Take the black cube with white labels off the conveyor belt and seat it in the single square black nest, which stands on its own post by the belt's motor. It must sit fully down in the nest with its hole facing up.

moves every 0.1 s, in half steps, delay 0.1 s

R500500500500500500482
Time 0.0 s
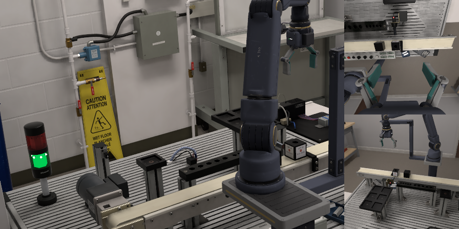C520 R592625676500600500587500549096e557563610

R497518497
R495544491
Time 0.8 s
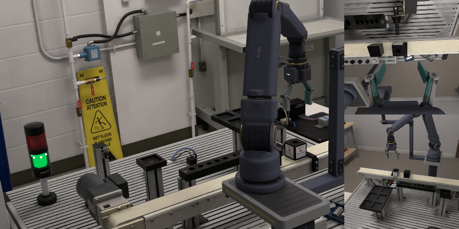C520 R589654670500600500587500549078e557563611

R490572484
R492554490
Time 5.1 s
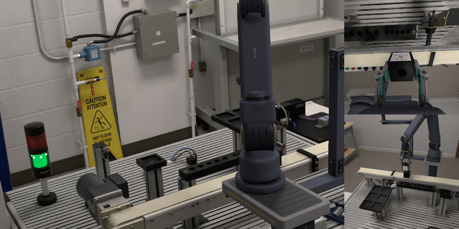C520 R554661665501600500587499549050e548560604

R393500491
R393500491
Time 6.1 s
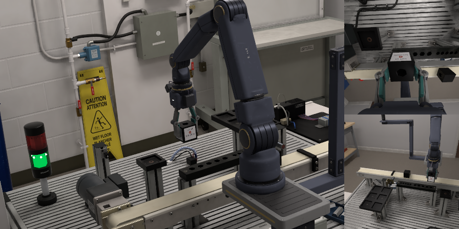C520 R496661659501600500587499549050e533563609

R397510491
R415520492
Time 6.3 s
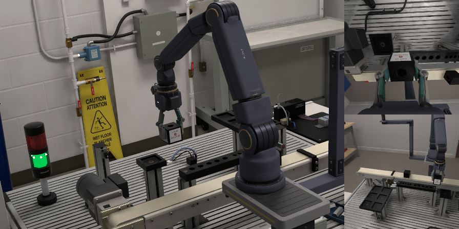C520 R484662658501600500587500549050e528565612

R434528493
R459530497
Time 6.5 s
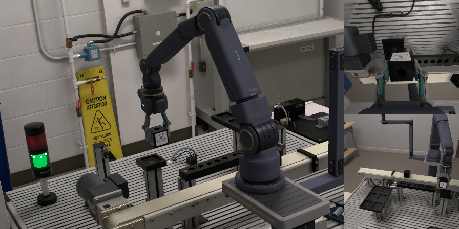C520 R475664657501600500587499549050e522568615

R481528500
R494516502
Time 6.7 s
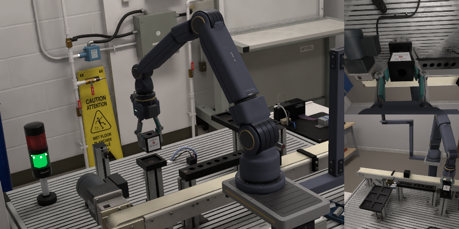C520 R470667657501600500587500549050e519570617

hold
R500500500
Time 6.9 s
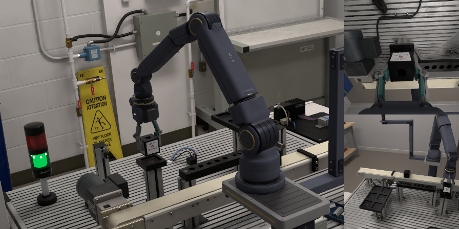C520 R469669657500600500587500549050e518571618

hold
hold
R502508499
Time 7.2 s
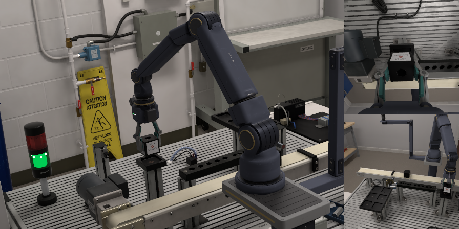C520 R469670657500600500587500549050e518571618

R504518501
R504520501
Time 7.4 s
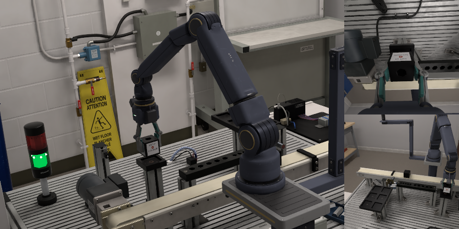C520 R469671657500600500587500549050e517571618

R502518499
R500516500
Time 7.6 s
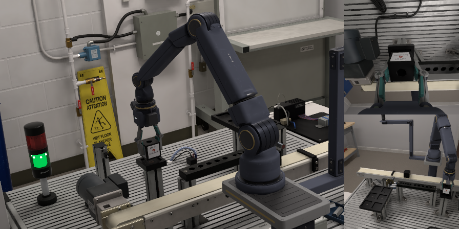C520 R470673657500600500587500549050e517572619

R500516500
R500514500
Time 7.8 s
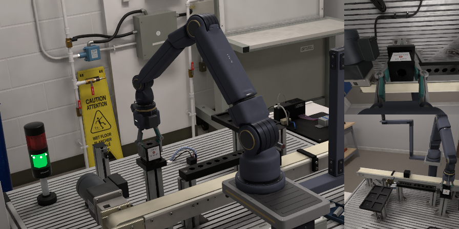C520 R469675657500600500587500549050e516573620

R500512500
R500510500
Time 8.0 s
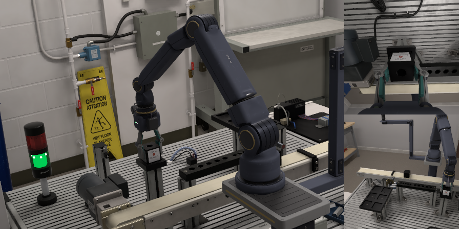C520 R469677657500600500587500549050e516573621

R500508500
hold
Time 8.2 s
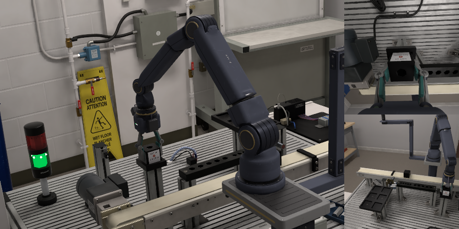C520 R469678657500600500587500549050e515574621

hold
R500504500500500500522
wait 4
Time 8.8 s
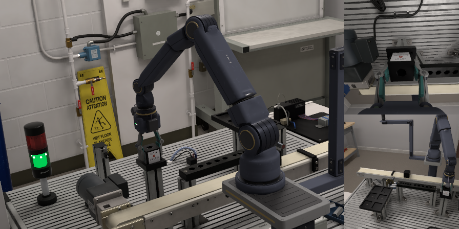C520 R469678657500600500587500549050e515574621

hold
hold
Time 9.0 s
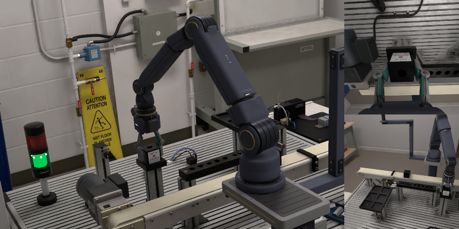C520 R469678657500600500587500549058e515574621

hold
hold
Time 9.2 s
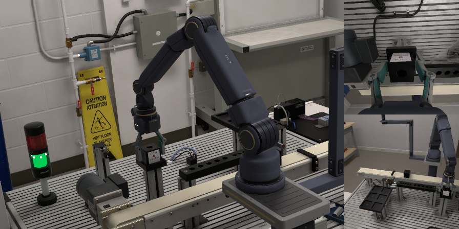C520 R469678657500600500587500549073e515574621

hold
R500492500
R500476500
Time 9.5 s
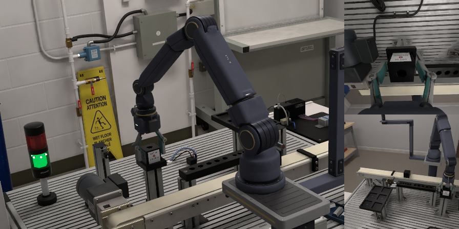C520 R469678657500600500587500549072e515574621

R500458500
R500444500
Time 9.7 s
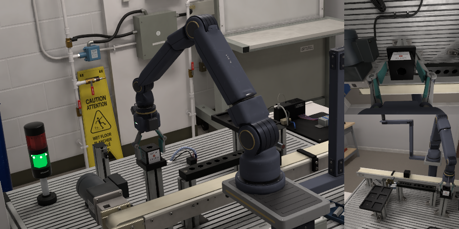C520 R469676657500600500587500549072e516573620

R500434500
R500428500
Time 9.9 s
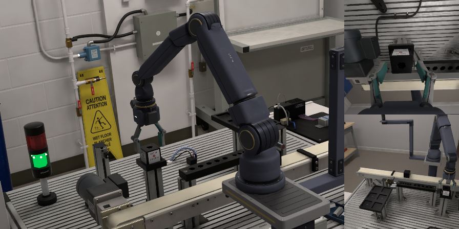C520 R469670657500600500587500549072e518571618

R500432500
R500444500
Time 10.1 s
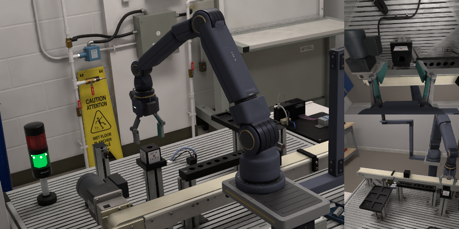C520 R469662657500600500587500549072e520569615

R500464500
R500484500
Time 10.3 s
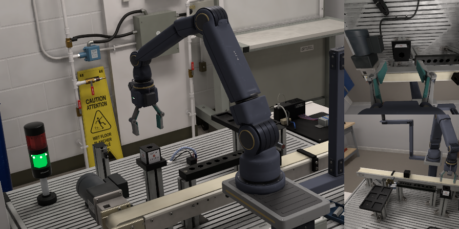C520 R469655657500600500587500549072e522567613

hold
hold
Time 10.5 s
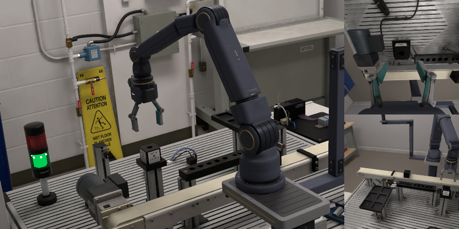C520 R470653657500600500587500549072e522567613

hold
hold
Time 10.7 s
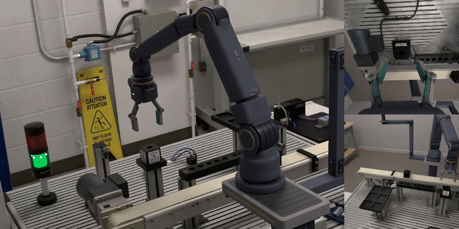C520 R470653657500600500587500549072e522567613

hold
hold
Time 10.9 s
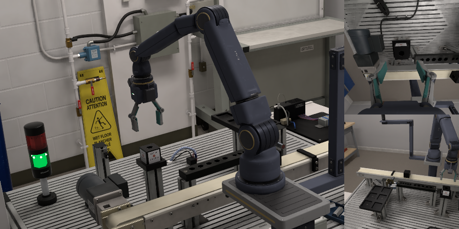C520 R469653657500600500587500549072e522567613

hold
hold
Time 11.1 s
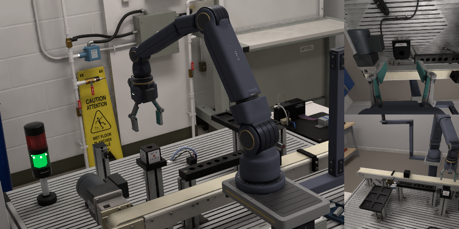C520 R470653657500600500587500549072e522567613

hold
hold
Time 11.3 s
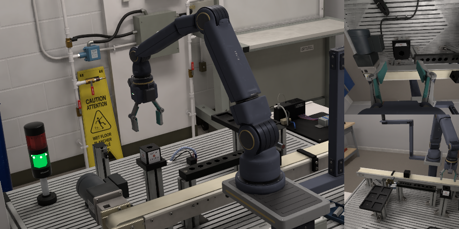C520 R470653657500600500587500549072e522567613

done
